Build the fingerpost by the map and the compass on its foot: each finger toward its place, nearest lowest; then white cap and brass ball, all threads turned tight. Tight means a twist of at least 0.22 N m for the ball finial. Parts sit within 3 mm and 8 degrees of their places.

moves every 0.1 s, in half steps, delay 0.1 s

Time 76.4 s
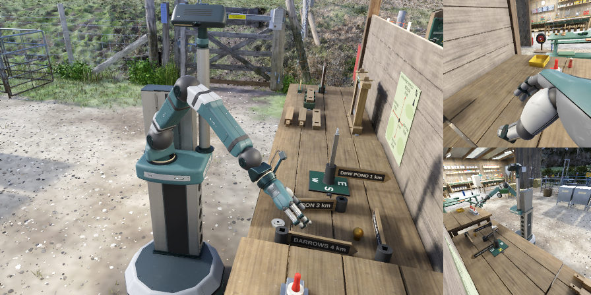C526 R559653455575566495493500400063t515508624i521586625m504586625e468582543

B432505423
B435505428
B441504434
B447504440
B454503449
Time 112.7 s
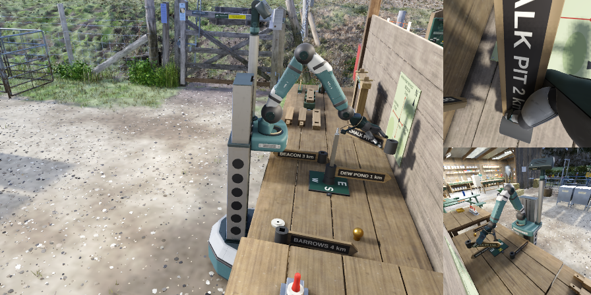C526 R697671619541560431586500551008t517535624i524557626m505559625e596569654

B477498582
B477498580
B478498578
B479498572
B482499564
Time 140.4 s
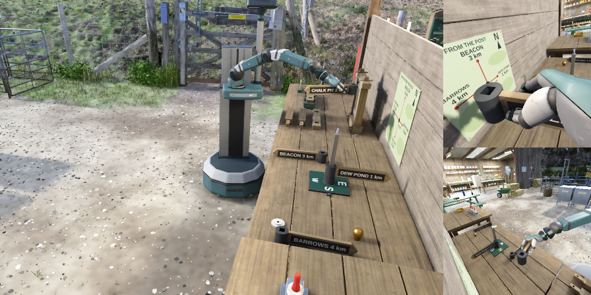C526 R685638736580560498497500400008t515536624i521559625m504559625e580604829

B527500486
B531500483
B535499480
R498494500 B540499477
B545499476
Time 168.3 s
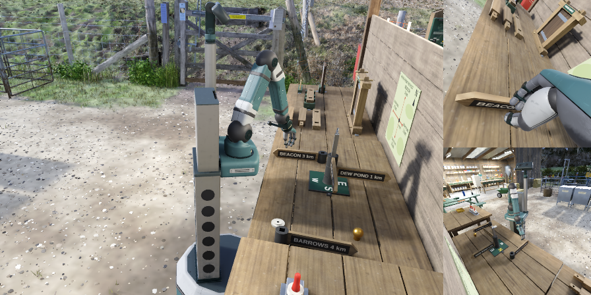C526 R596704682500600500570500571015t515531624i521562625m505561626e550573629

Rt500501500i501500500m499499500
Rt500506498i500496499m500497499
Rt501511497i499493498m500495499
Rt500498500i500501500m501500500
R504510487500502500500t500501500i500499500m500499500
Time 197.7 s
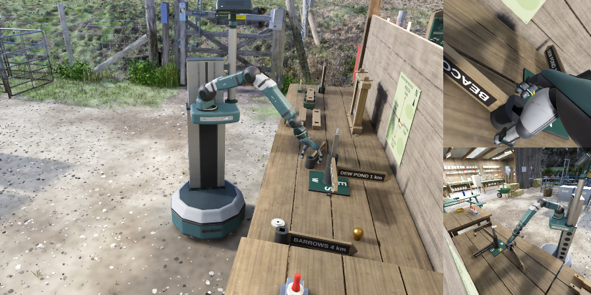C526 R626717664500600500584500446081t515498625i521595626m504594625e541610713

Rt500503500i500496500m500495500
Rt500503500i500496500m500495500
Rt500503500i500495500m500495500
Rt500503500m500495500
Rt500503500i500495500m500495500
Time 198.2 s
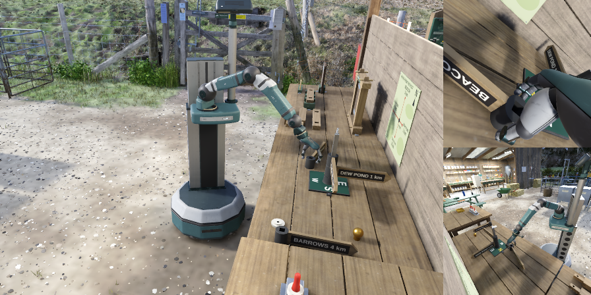C526 R626717664500600500584500446068t516503625i521587625m504586625e541610713

Rt500503500i500495500m500495500
Rt500503500i500495500m500495500
Rt500503500i500495500m500495500
Rt500503500i500495500m500495500
Rt500503500i500495500m500495500
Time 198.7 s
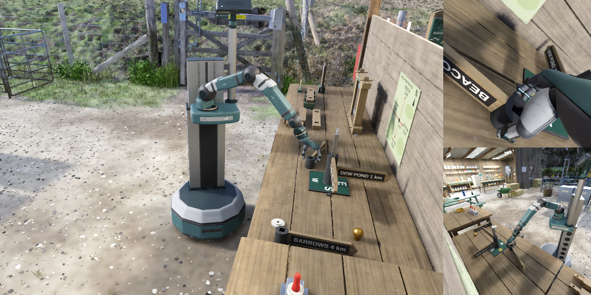C526 R626717664500600500584500446057t516507625i521580626m504579625e541610713

Rt500504500i500495500m501500500
Rt500504500i500495500m500501500
Rt500504500i499500500
Rt500504500i500501500
Rt500505500
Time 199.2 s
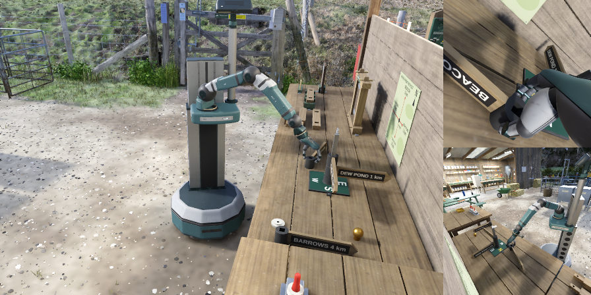C526 R626717664500600500584500446050t516513625i521577626m504579626e541610713

Rt500505500
Rt500501500i500498500m500499500
Rt500507499i500494499m500497499
Rt500514497i499489498m500494498
Rt501519496i499488497m500493498
Ri499488498
R496498501497500495500t501519497i500488498m501493499
R492498502491500487500
R491498504491500484500
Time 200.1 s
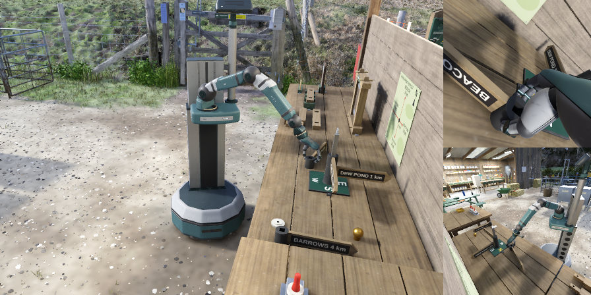C526 R626717664501600499584498446045t515517624i521576625m504577625e541610713

R489500506491500484500i499487498
R487500507490500482500
R487500509488500482500
R485500509489500484500
R485500509491500484500
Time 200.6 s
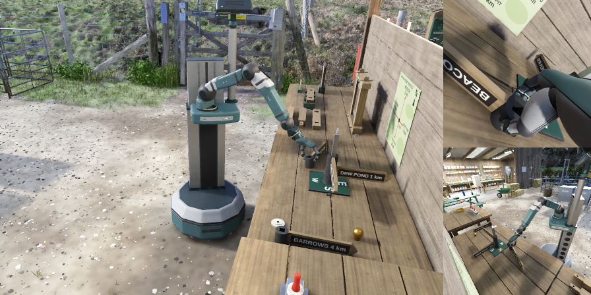C526 R625716665517598489583480447045t516517624i522576626m504578625e539606714

R484498509491500484500
R484498509489500484500
R487500509489500484500
R491502506491500484500
R491502506490500482500
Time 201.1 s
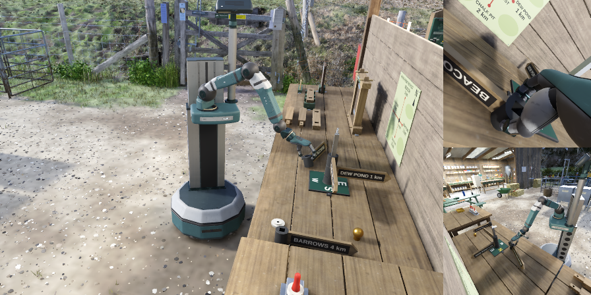C526 R622716666531593480578463450045t516517624i522576626m504578625e539605715

R491504506488500482500
R489504508489500484500
R489504508491500484500
R487504509491500484500
R485504509491500484500
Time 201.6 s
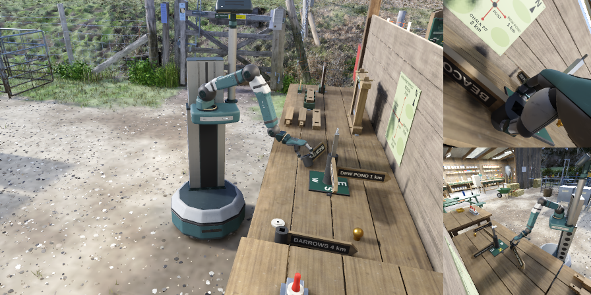C526 R620716668545584471571446455045t516517624i522576626m504578625e540608714

R485502509490500482500
R485502507490500482500
R489502506489500484500
R493504504489500484500
R493506504490500482500
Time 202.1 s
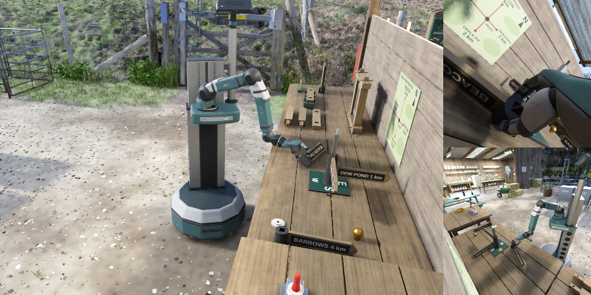C526 R617716669557573463562432461045t516517625i522575626m504577625e542614712

R493506504490500482500
R493508504491500484500
R493508504489500484500
R491508504488500482500
R489508506490500482500
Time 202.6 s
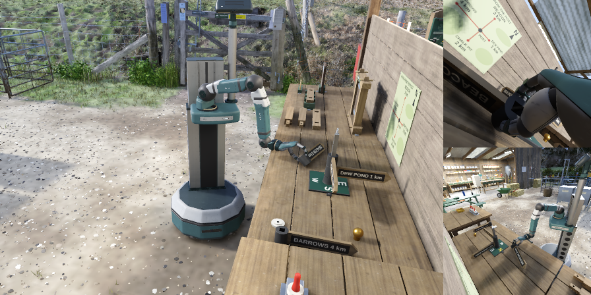C526 R616717671567560457551420468045t515517624i522575626m504577625e545622711

R489506506491500484500
R491504504491500485500
R492502502
R496500501499500496500t503519497
hold
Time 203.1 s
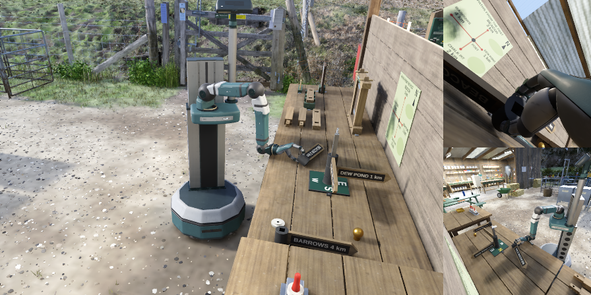C526 R614718672574547452540412475045t515516625i522575626m505577625e547631710

hold
Rt502510499i499494499m500497500
R500496498t500501500i500501500m500501500
Rt500498500i500503500m500502500
R498496500t500497500i500505500m500505500
R491496504t500492500i500512500m500510500
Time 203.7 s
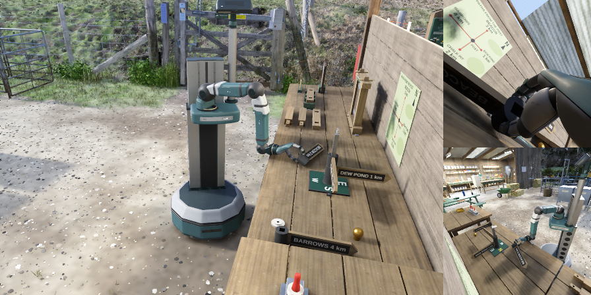C526 R614718672574547453540412475048t514513625i522576626m504577625e547631709

R484494509t500483499i500519500m500518500
R478492513t501484499m500514500
R475490515t501488499
R471484518
R469472518t500494498
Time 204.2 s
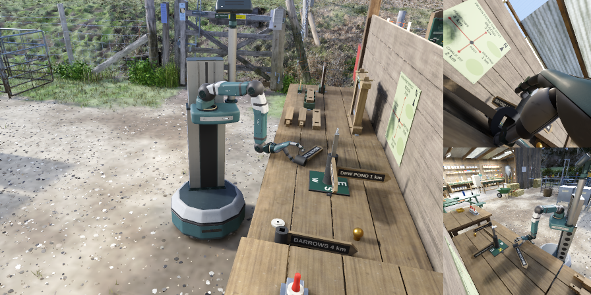C526 R609716674575547453539412475084t515496625i522595626m504595625e547629710

R469452518t500500499i499500500
R471436518t499505500
R484422509t499506501
R498416500
R507426495
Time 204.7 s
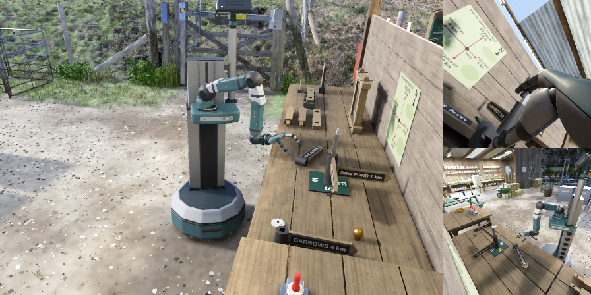C526 R603703679574547453540412475085t515495624i521596626m504596625e543615712

R507444496t500501500
R505470497
hold
hold
R500500500
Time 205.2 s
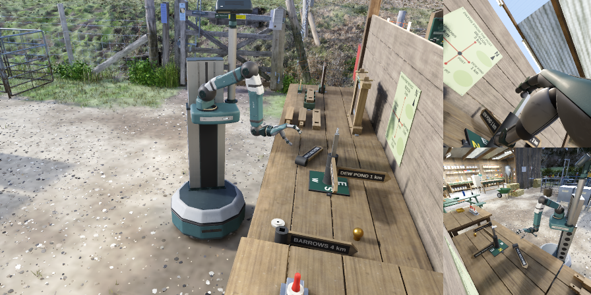C526 R604691678574547453540412475083t515498624i521596626m504596625e538604715

R502500498t500502500
R515504485506500509500t500501500i500499500m500499500
R531508469512502520500
R542512455520502531500
R548516445526504538500
R547516442527504544500
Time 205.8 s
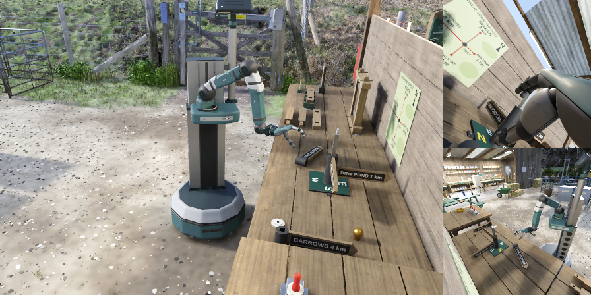C526 R609693672567560456550420467081t515499624i521595626m504595625e536600716

R542514443529504545500
R533510449529504545500
R525504452531504545500
R518500456531504545500
R510496459531504543500
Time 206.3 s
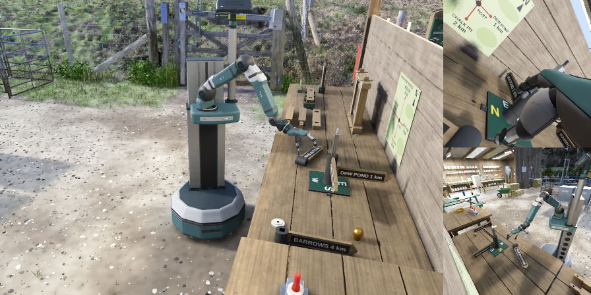C526 R618698659537589474573455448081t515499624i521595626m504595625e531595716

R505492466528504539500
R501488473525502534500
R496488480520502529500
R495490487514502520500
R495494493508502511500
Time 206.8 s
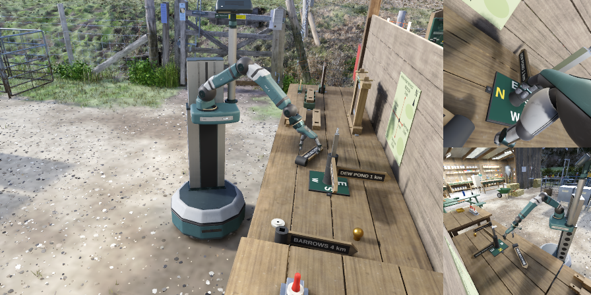C526 R619696652505600497580494440081t515499624i521595626m504595625e532598713

R498498498
hold
hold
B496500500
B483500500
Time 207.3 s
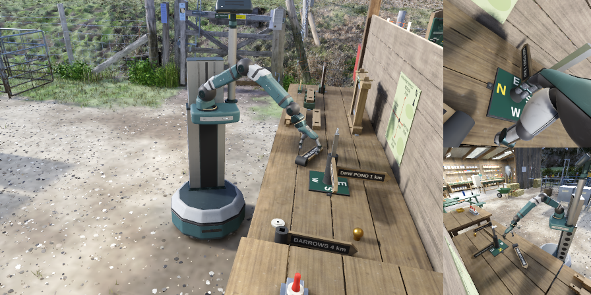C526 R618695651500600500579500439081t515499624i521595626m504595625e532599712

B468500500
B458500500
B459500500
B470500499
hold
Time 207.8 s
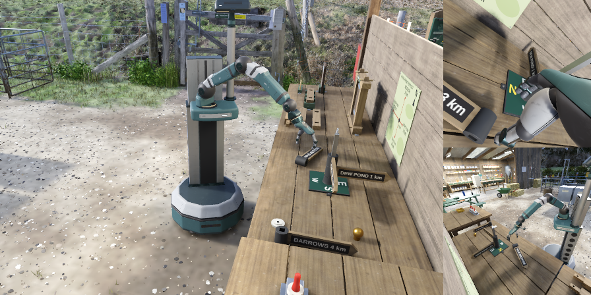C526 R616695667500600500579500439081t515499624i521595626m504595625e530599727

hold
hold
hold
hold
hold
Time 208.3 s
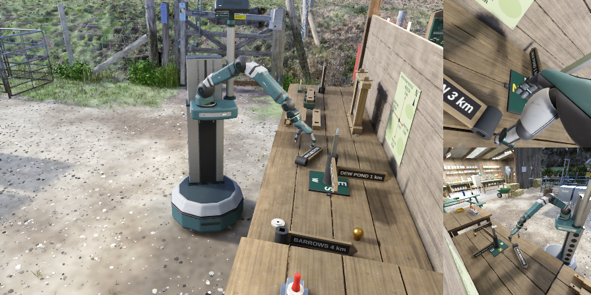C526 R616695669500600500579500439081t515499624i521595626m504595625e529599730

R500504500
R500520502
R500540500
R498560500
R498570502
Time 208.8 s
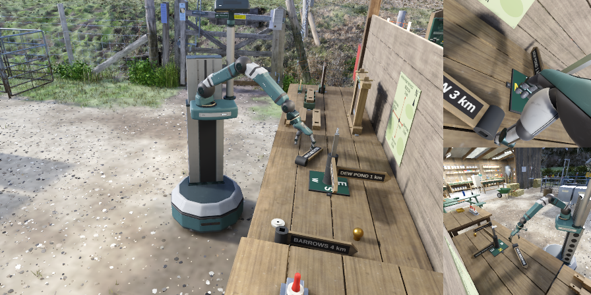C526 R616699670500600500579500439081t515499624i521595626m504595625e531601730

R498568502
R500558500
R500546500
R500538500
R500522500
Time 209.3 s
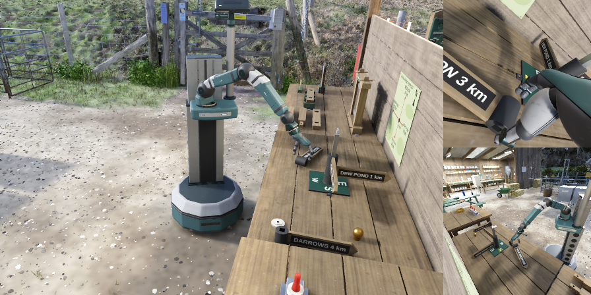C526 R616715670500600500579500439081t515499624i521595626m504595625e535609727

hold
hold
hold
Rt500506500i500496500m500495500
hold
Rt500506500i500496500m500495500
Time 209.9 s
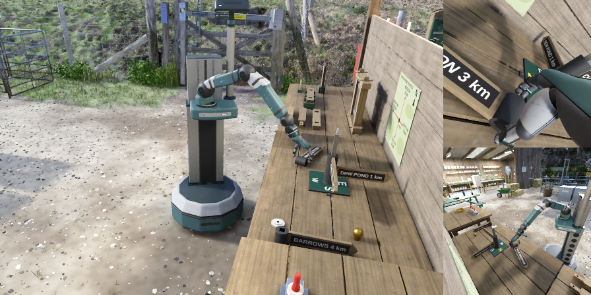C526 R616718670500600500579500439079t515500624i521594626m504594625e535611726

Rt500506500i500496500m500495500
Rt500505500i500496500m500495500
Rt500505500i500496500m500495500
Rt500505500i500496500m500495500
Rt500505500i500496500m500495500
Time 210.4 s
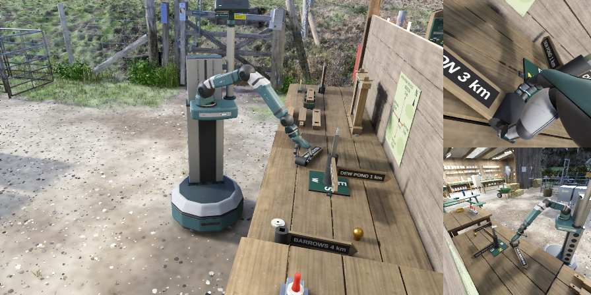C526 R616718670500600500579500439063t515509624i521587626m504586625e535611726

Rt500504500i500496500m499500500
Rt500499500i500496500
Ri501500500
Rt500507500i500497500m500496500
Rt501515499i500492499m501494499
Rt501520498i500488499m501493499
Rm500493499
R498498502495498495500t501519498i500488499m500492499
R495498505490498490500
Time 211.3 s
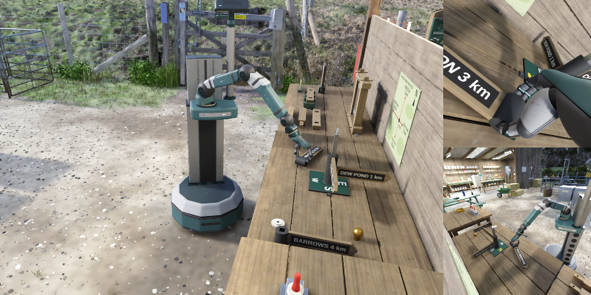C526 R616718670500600500579500439055t515513624i521583625m504583625e535611726

R491498508489500484500i499487499
R489500508489500484500t501518497
R489500508489500484500
R487500509489500484500
R487498509488500482500
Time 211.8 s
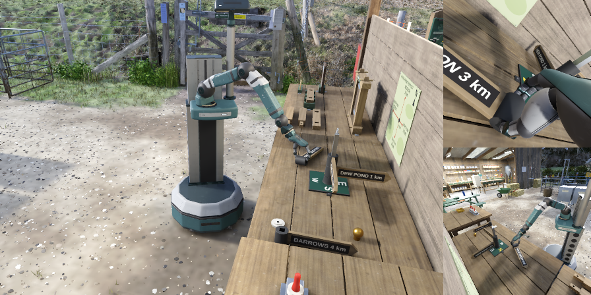C526 R615717671512599491579485440054t515514624i521583626m504584626e534607727

R485498509489500484500
R486498511489500484500
R486496511487500484500
R487498509486500482500
R491500508488500482500
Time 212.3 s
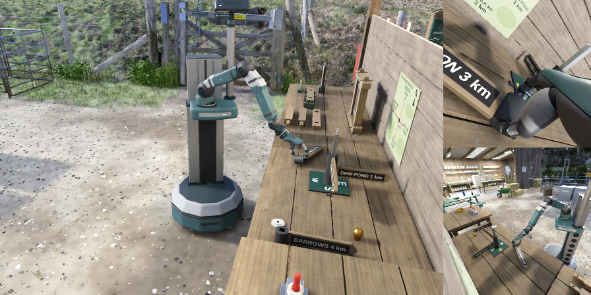C526 R612716672526594480575467443055t516514624i521583626m504584626e533605728

R491502506489500484500
R491502508489500484500
R489502508487500484500
R489504508487500484500
R489502508489500484500
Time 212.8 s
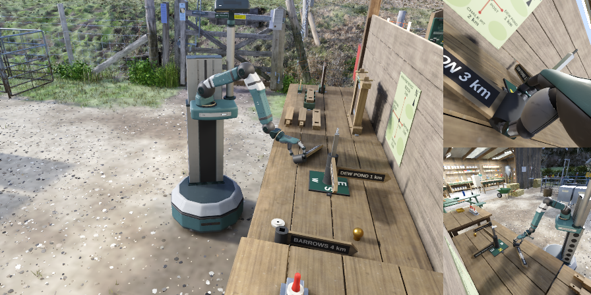C526 R611716674540586470569450448055t516514624i521583626m504583626e534608727

R487502509489500484500
R486502511489500484500
R486500511489500484500
R489502508489500484500
R493504505487500484500
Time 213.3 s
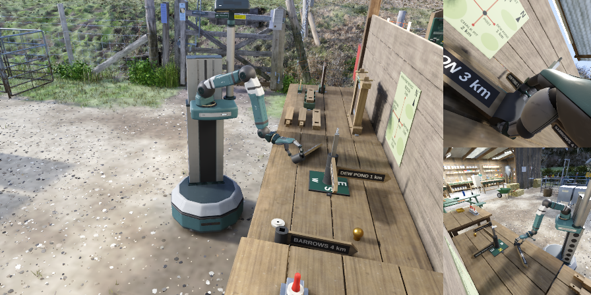C526 R608716676552576461560435454055t516513624i521583626m504583626e536612726

R493504505487500484500
R493504505489500484500t499518497
R493506505488500482500
R493506505486500482500
R491506508486500482500
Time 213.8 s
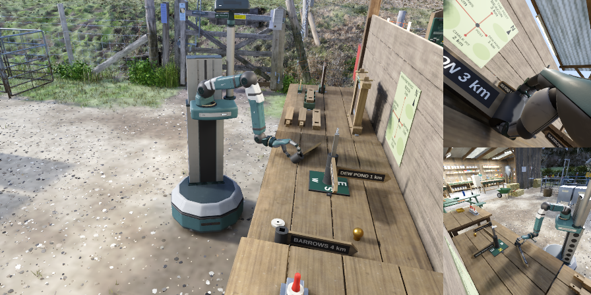C526 R606717677562563453550422462055t516513624i521582626m504582626e538621724

R491506508489500484500
R491506508489500484500
R491504508489500488500
R493502505495500493500
R496500503497500496500
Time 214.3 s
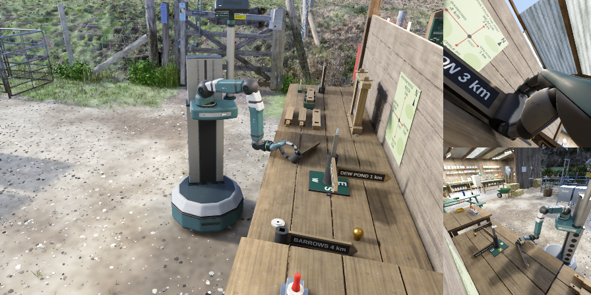C526 R604718678570548447539412471055t515512624i521582626m504582626e541630722

hold
hold
Rt499515498i501491499m500495499
R500498500t500505500i500497500m500498500
R500496500t500499500i500501500m500501500
R498496502t500497500i499504500m500504500
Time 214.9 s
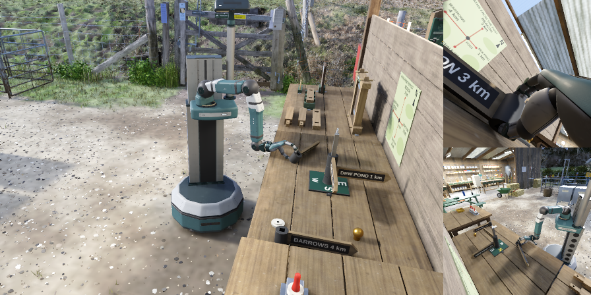C526 R604718679570547446537412472056t515511624i521582626m504582626e541631722

R493496507t500496500i500506500m500506500
R486494511t500486500i500514500m500513500
R480494514t500486500i500511500
R477490517t500489499
R474484522
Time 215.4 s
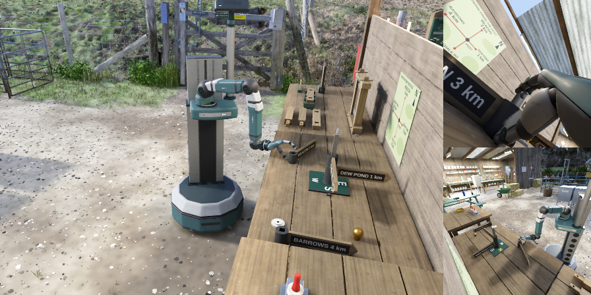C526 R601716681570546446537411472083t515497625i521595626m504595626e540630722

R472470522
R472450522t500502501
R473434520t500504501
R486422511t500505501
R498416500
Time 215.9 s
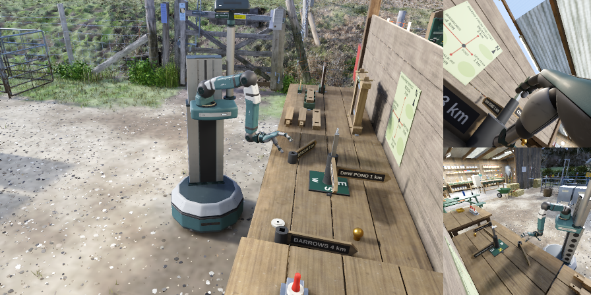C526 R594704687570547446537412472086t515495624i521596626m504596626e538619724

R507426495
R507444495
R505468497
hold
hold
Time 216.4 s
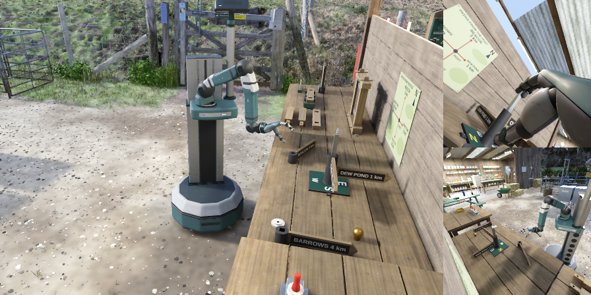C526 R595690686570547446537412472083t515498625i521596626m504596626e532604729

hold
R513504522510494498500t500511500i500489500m500489500
R527508545522488496500
R543510573532482496500
R551512592538478494500t500505500i500498500m500498500
